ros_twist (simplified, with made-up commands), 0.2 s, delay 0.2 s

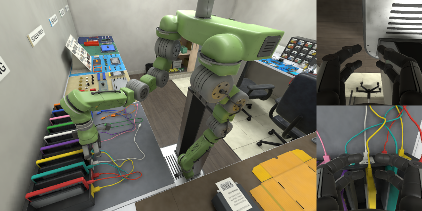R 538 131 933, -2 13 -99, 1 99 13, 20, tips 19 -18 130, 18 18 131, -18 18 131, -18 -18 130. L 18 198 462, -27 0 -96, 0 -100 0, 30, tips 18 23 147, 18 -23 147, -18 -23 147, -18 23 147. Base. Camera 424 553 1495, -29 -72 -63, -94 34 4

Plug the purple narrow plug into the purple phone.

right_twist: {linear: {x: -0.001, y: -0.003, z: 0.018}, angular: {x: -0.02, y: -0.01, z: 0.00}}
right_gripper: {position: 0.020}
right_thumb: {thumb_x: 0.000, thumb_y: 0.000, thumb_z: 0.000}
right_index: {index_x: 0.000, index_y: 0.000, index_z: 0.000}
right_middle: {middle_x: 0.000, middle_y: 0.000, middle_z: 0.000}
right_ring: {ring_x: 0.000, ring_y: 0.000, ring_z: 0.000}
left_twist: {linear: {x: 0.000, y: 0.000, z: 0.000}, angular: {x: 0.00, y: 0.00, z: 0.00}}
left_gripper: {position: 0.030}
left_thumb: {thumb_x: 0.000, thumb_y: 0.000, thumb_z: 0.000}
left_index: {index_x: 0.000, index_y: 0.000, index_z: 0.000}
left_middle: {middle_x: 0.000, middle_y: 0.000, middle_z: 0.000}
left_ring: {ring_x: 0.000, ring_y: 0.000, ring_z: 0.000}
cmd_vel: {linear: {x: 0.000, y: 0.000}, angular: {z: 0.00}}
